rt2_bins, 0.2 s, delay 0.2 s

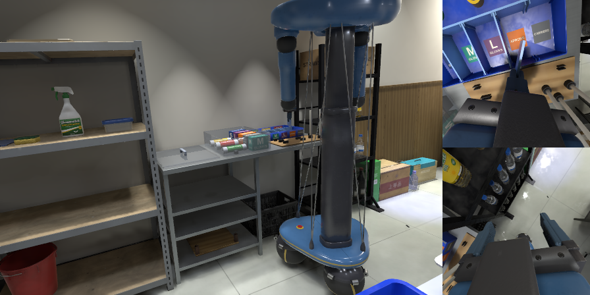R 433 -419 1055, 37 -21 -91, -50 -87 0, 94. L 519 65 947, 17 -2 -99, -12 -99 0, 3. Base. Camera -1512 728 1234, 97 -5 -22, -7 -99 -7

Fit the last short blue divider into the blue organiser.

0 128 128 128 128 128 128 0 154 116 123 129 129 163 255 128 128 128
